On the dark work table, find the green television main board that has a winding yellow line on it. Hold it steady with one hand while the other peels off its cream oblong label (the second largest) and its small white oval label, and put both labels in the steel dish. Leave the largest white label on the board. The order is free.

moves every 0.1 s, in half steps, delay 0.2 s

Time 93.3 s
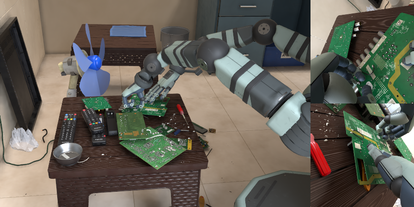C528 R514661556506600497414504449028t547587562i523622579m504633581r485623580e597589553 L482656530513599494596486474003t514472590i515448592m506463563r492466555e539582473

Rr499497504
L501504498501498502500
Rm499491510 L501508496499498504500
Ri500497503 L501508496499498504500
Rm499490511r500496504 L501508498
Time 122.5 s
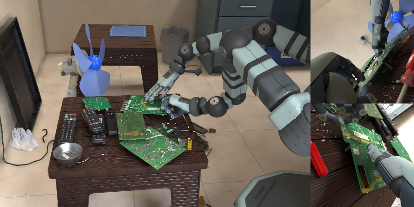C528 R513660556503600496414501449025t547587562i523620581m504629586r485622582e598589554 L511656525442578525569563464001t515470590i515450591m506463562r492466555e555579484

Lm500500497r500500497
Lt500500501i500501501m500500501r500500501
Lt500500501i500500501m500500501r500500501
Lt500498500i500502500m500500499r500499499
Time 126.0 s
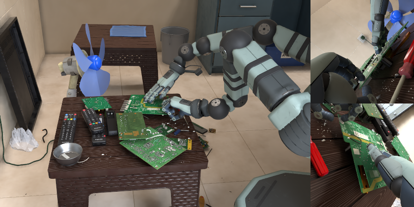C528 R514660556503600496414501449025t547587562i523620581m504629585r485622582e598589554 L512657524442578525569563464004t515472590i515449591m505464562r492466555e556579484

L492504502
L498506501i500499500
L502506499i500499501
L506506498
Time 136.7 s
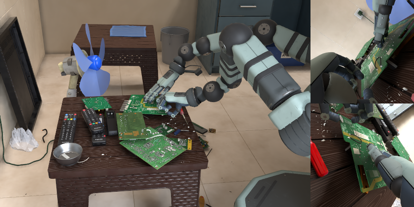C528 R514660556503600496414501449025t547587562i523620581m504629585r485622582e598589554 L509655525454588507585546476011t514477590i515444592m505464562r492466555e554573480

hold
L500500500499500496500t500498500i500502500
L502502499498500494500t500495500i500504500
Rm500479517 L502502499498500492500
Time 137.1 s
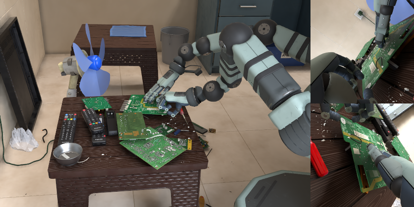C528 R513660556503600496414501449025t547587562i523620581m504629585r485622582e598589554 L509655524454589507585546476011t514477590i515445592m505464562r492466555e554573480

L501502498497498490500t500500499i500501500
L501502498497498490500i500500499m500500498r500500499
L502502499498500492500t500500499i500501499r500500498
L502502499498500492500m500500498r500500498
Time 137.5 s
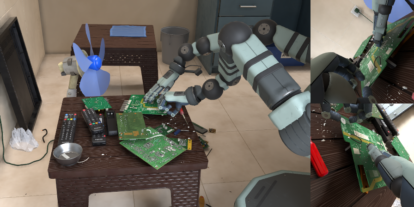C528 R513660556503600496414501449025t547587562i523620581m504629586r485622582e597589554 L509656524460591505588541476007t514475590i515447592m505464562r492466555e552571478

L502502499498500492500m500500498r500500498
Lt500499501i500501501m500500502r500500502
Li500501500m500500502r500500502
Lm500500501r500500501
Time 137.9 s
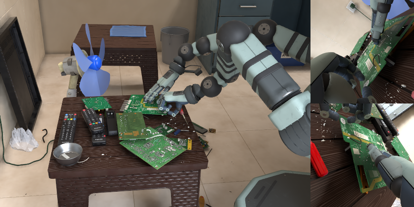C528 R513660556503600496414501449025t547587562i523620581m504629586r485622582e598589554 L510656524464593504590536476006t514474589i515448591m505464560r492466553e551571477

Rm500480516 Lt500498500m500500501r500500501
Li500502499r500501500
L499504498t501500500i500500501r500500501
L499506498t500498499i500502499m500499500r500500499
L499506498502502506500t500499500i500499500r500499500
L501504498503506512500i500499500
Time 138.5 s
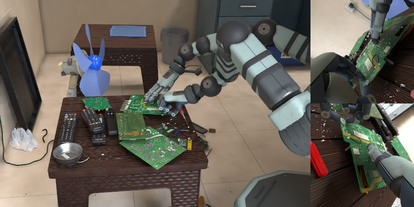C528 R513660556503600496414501449025t547587562i523620581m504629586r485622582e598589554 L510657524464593504590535475003t515473590i515449591m505464562r492466556e551571477

L503504497504508515500t500500501i500499501r500500501
L503502497506508515500
Rm501481516 L501502498506508515500
L501504498506508515500
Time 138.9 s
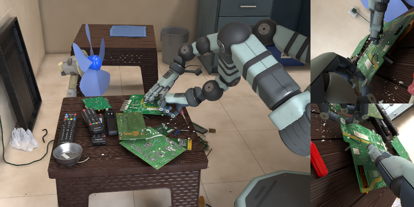C528 R513660556503600496414501449025t547587562i523620581m504629586r485622582e597589554 L510657524457590508586544473003t514472590i515448591m505463562r492466556e553572479

L501504498504508515500
L503504497506508515500
L503504497506510515500
L501502498506508515500
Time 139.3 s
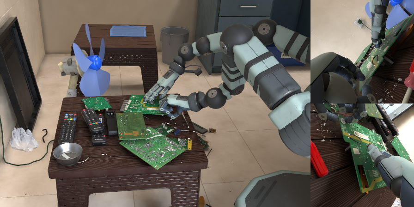C528 R513660556503600496414501449025t547587562i523620581m504629585r485622582e597589554 L510657524448584514579554470004t514472591i515448592m505463562r492466556e556576483

L502502499
L500502500501502504500i499502500
Rm500480517
Li500502500
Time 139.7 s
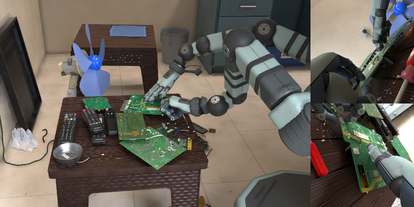C528 R513660556503600496414501449025t547587562i523620581m504629585r485622582e597589554 L511657524442579519573561468004t514472591i515448592m505463562r492466556e558578486

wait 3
L500504500
hold
hold
L502504499
L504504499i500501499
L506504498
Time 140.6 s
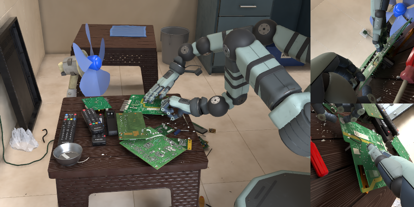C528 R514660556503600496414501449025t547587562i523620581m504629585r485622582e597589554 L510657524442579520572561468003t514472591i515449592m505463562r492466556e558579486

Li500502499
Li500503499
hold
hold
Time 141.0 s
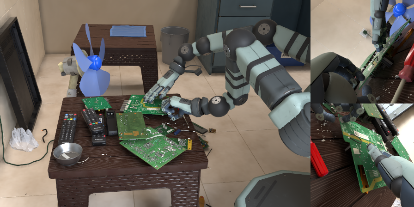C528 R514660556503600496414501449025t547587562i523620581m504629585r485622582e597589554 L511657524442579520572561468004t514472591i515448592m505463562r492466556e559579486

L499498498
L498492499499500496500i500504499
Rm500479517 L494490500494496485500
L492492500489494474500i500501500
L492492502487494468500i500498501
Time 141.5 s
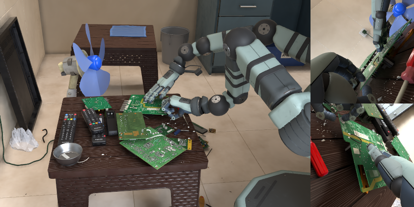C528 R513660556503600496414501449025t547587562i523620581m504629585r485622582e598589554 L511656524445582518575558468002t514472591i515451591m505463562r492466556e557576484

L495494504489494468500
L497496503489494466500
Rm500480516 L496496501489494466500
L494496502489494466500e464490460
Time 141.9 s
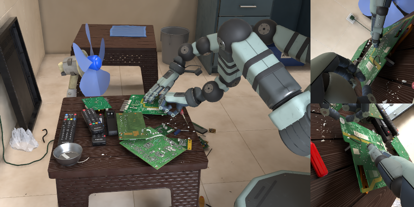C528 R513660556503600496414501449025t547587562i523620581m504629586r485622582e598589554 L510656524465593508587536468003t514472591i515449592m505463562r492466556e550568474

L494498502489496466500
L494498502489494466500
L498496501489494468500
L500498500492496479500
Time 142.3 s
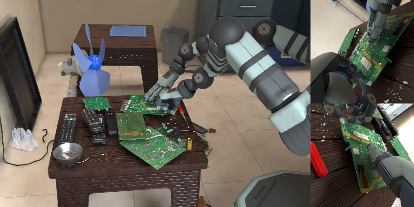C528 R513660556503600496414501449025t547587562i523620581m504628586r485622582e598589554 L510655524488599499595511469003t514472591i515449592m505463562r492466556e544567467

hold
hold
L500504500
Rm500481516 L500506500
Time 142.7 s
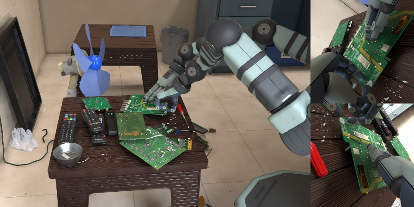C528 R513660556503600496414501449025t547587562i523620581m504629586r485622582e598589554 L510655524498600495596501471003t514472591i515449592m505463562r492466556e543567466

L502508499
L502506499
L502504499
L504502499
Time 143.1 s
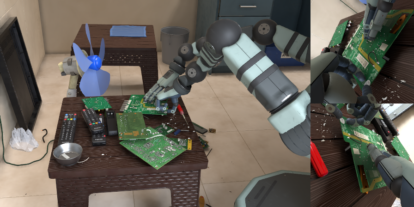C528 R513660556503600496414501449025t547587562i523620581m504629586r485622582e598589554 L510656524497600495596501471003t514472591i515449592m505463562r492466556e543567466

L506502498
L506502498
Li499500500
hold
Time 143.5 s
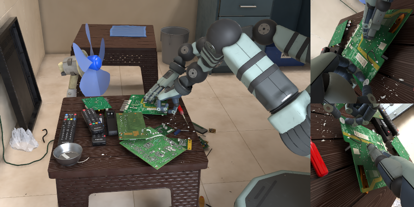C528 R513660556503600496414501449025t547587562i523620581m504629585r485622582e597589554 L511656524497600495596501471003t514472591i515449592m505463562r492466556e543567466

hold
Lt500498499i500501499
L502502499t501496498i501504498m500500499r500500498
Lt501496498m500500498
Lm500500497r500500497
L501500498t500498499i500503499
Lt500498499i500502499m500500498r500500498
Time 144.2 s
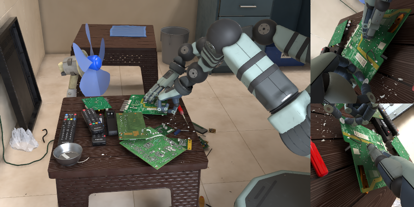C528 R513660556503600496414501449025t547587562i523620581m504629585r485622582e598589554 L511656524497600495596501471000t515468589i516451590m505463560r492466554e543567467

Lt500497499i500503499m500500498r500500498
Lt499503502i499498502m500500502r500500503
Lm500500502
Rm500480516 Lm500499503
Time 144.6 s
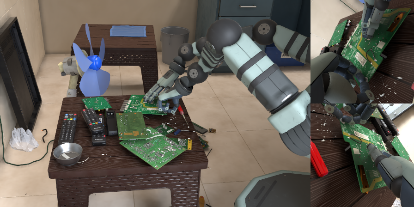C528 R513660556503600496414501449025t547587562i523620581m504629585r485622582e598589554 L512656523497600495596501471000t515466588i516453590m505463558r492466552e543567466

L500500500t500502501m500500502
L501500502i500499501
hold
Lm500500501
hold
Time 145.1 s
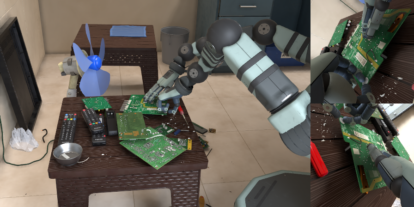C528 R513660556503600496414501449025t547587562i523620581m504629586r485622582e597589554 L512656524497600495596501471001t515470591i515451592m505463561r492466555e543567467

hold
L498498501
L498494501
L500494500502498508500
L500496500504496515500
Rm500480517 L502500499505494517500
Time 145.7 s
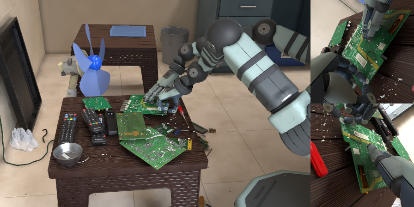C528 R513660556503600496414501449025t547587562i523620581m504629586r485622582e597589554 L511656524497600495596501471001t515471591i515450592m505463562r492466555e543567466

L499502498505494517500
Rm500481517 L500502500505494519500
L500502500503494520500
L500502500503492520500
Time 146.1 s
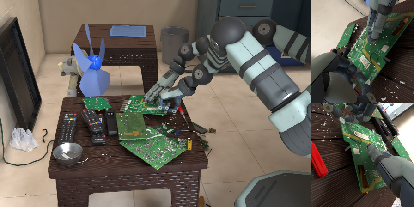C528 R513660556503600496414501449025t547587562i523620581m504629585r485622582e598589554 L511655524484599499596515475001t515471591i515450592m505463562r492466555e547567471

Rm500482516 L500504500505494517500
L500502500503496512500
Rm500481516
hold
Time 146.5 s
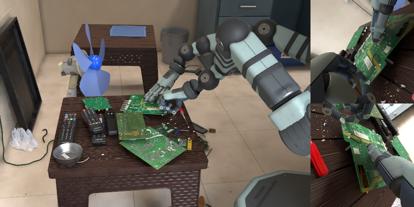C528 R514660556503600496414501449025t547587562i523620581m504629585r485622582e598589554 L511655524473596500594527479001t515471591i515450592m505463562r492466555e551569475

hold
L498502501
L496504501
L494504500
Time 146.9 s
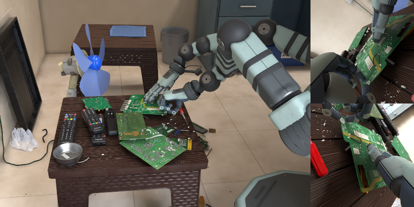C528 R513660556503600496414501449025t547587562i523620581m504629586r485622582e598589554 L511655524471596500594529480001t515471591i515450592m505463562r492466555e551569476

L494502500
Rm500481515
L496500499
Rm500480516 L496500499t500498499
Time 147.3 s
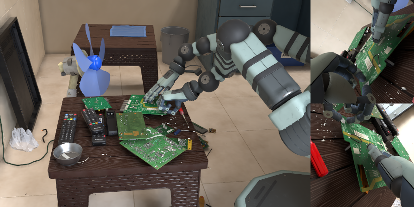C528 R513660556503600496414501449025t547587562i523620581m504629585r485622582e597589554 L510656524471596500594529480002t514472591i515450592m505463562r492466555e551570476

hold
L498498501
Lt501497499
Rm501480517 L498496501
Rm501479517 Lt501496499
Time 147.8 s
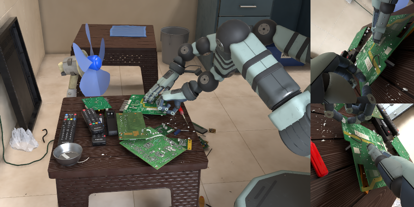C528 R513660556503600496414501449025t547587562i523621581m503629585r485622582e597589554 L509656524471596500594529480003t514472591i515450592m505463562r492466555e551570476

L500498500
Rm501479517 Lt501496498
Ri499500501 Lt501496498
Lt501496498
Lt501496498
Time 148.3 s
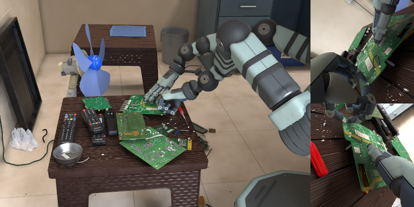C528 R513660556503600496414501449025t547587562i523621581m503629585r485622582e597589554 L509655524471596500594529480002t514471591i515450592m505463562r492466555e551570476

Ri500499500
Rm501479518 L500502500
L504502499t502495498
L506502498
L506498500t501496498
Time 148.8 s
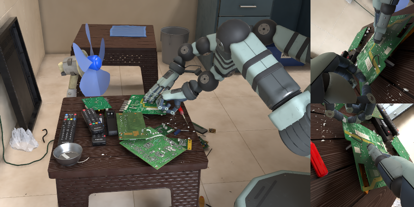C528 R513660556503600496414501449025t547587562i522620582m503629585r485622582e597589554 L509656524471596500594529480001t514471591i515450592m505463562r492466555e551570476

Ri501501498 L506496500
L506494498
Ri501501498 Lt500499498
Ri500501497 Lt499502501
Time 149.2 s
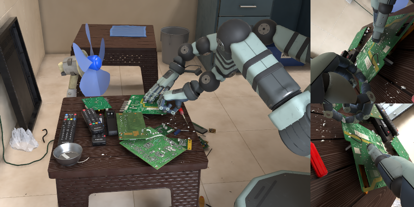C528 R513660556503600496414501449024t547587562i522620583m504629586r485622582e598589554 L511655524471596501594529480000t515468590i515450592m505463562r492466555e552569476

Ri500501497m501480516 L500502500t499503502
Ri500501496
Ri500502496
Ri500502496 L500498500t500503500i500499500
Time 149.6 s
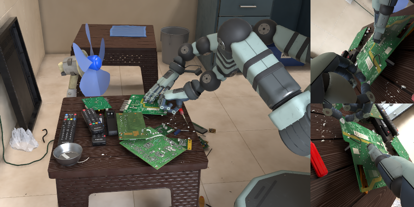C528 R513660556503600496414501449025t547587562i523620582m504629586r485622582e598589554 L511655524471596500594529480000t515469590i515450592m505463562r492466555e552569476

Ri500501500m500480516 L500494500t500505500i499496500
Ri500499503 L498490501499504498500
Ri500498503 L496490499499518496500
L496494499498530492500
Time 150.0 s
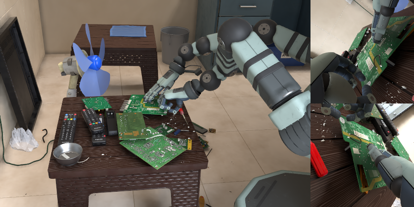C528 R513660556503600496414501449025t547587562i523622580m504629586r485622582e598589554 L511654524471596500594528479005t515473590i515447592m505463562r492466555e552568475

L496498499497536490500
Ri500501498 L494498502497536490500
L494498502498536492500
L496498499496536493500
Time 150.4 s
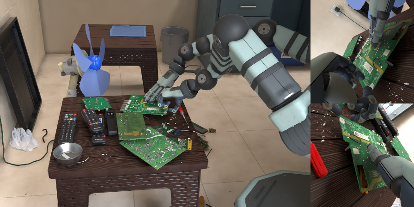C528 R513660556503600496414501449024t547587562i522619583m504628586r485622582e597589554 L510653525477597505588523458007t515474591i515446592m505463562r492466555e545564466

Ri500502497m500481516 L496498499496536493500
L496500501496536493500
Ri500502496 L498502501496536493500e463508450
Ri500501496m500481516 L498502501496538493500
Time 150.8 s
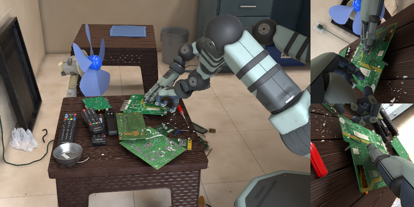C528 R513660556503600496414501449024t547587562i522620583m504629586r485622582e598589554 L509653525483598507577518439007t515474591i515446592m505463562r492466555e540562458

L498502501496538493500
Ri500500498 L498502501495536495500
Ri500499501 L498502499493536496500
L499504498495534497500
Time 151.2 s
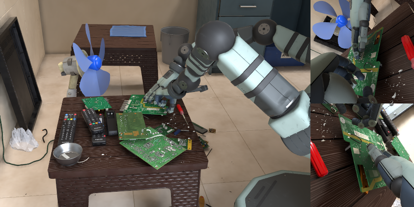C528 R513660556503600496414501449025t547587562i522620580m504629585r485622582e598589554 L509653525490599507556511418007t515474591i515446592m505463562r492466555e533564447

Ri500499503 L499502498498520499500
Ri500499502
Ri500501500
hold
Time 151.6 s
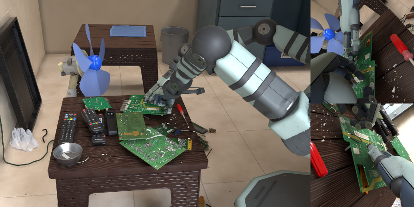C528 R513660556503600496414501449024t547587562i522620582m504629586r485622582e598589554 L509654525492600505543508410007t515474591i515446592m505463562r492466555e531565444

L500502500
L497506497
L496512495499500498500
L497514497
L499512498
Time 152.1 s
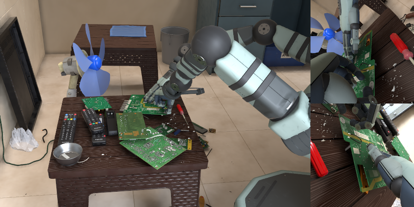C528 R513660556503600496414501449025t547587562i522621581m504629585r485622582e598589554 L509655524492600505543508410007t515474591i515446592m505463562r492466555e531566444

L500506500
Rm501480516 L501504502
L499504504
L498504507
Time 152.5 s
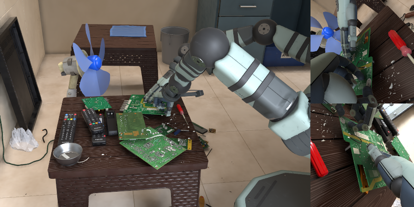C528 R513660556503600497414501449025t547587562i522621581m504629586r485622582e597589554 L509656524493600505543508410007t515474590i515446592m505463562r492466555e530567444

L498504507
L498504507
hold
Lt500501501
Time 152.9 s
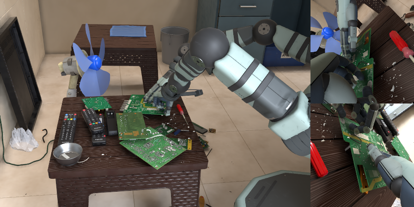C528 R513660556503600497414501449025t547587562i522621581m504629586r485622582e597589554 L508656525493600505543508410007t515474590i515446592m505463562r492466555e530567445

Rm500481516
hold
L500502500
L501496498t500501501
L501490498500504500500
L501490498499514502500
